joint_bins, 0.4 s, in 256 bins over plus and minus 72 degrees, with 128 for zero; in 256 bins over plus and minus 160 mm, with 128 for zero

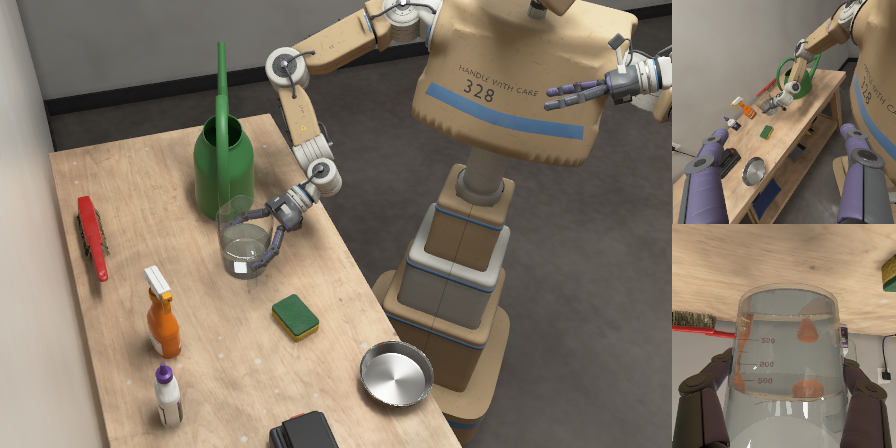R joints 57 50 -96 96 19 -74 4, 546 -427 997, 76 -47 -44, 53 85 0, 102, tips 0 -60 148, 0 59 147. L joints 93 48 -26 140 -68 26 -164, 261 82 1381, 18 -87 -46, -93 0 -37, 126, tips 0 75 146, 0 -74 147. Torso joints 623. Camera 1405 28 2075, -67 -20 -71, -37 93 9

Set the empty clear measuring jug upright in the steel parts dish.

134 150 115 148 139 156 113 176 128 128 128 128 128 128 128 128 128 128 128 128 128 255 128 128 128 128 128 128 128
